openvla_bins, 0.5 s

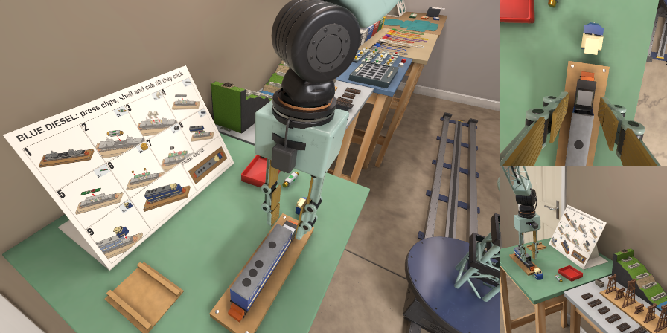R 75 106 547, -1 78 63, 84 34 -42, 51. Camera 505, 1 -78 -62

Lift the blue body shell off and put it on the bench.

92 147 71 128 128 128 74
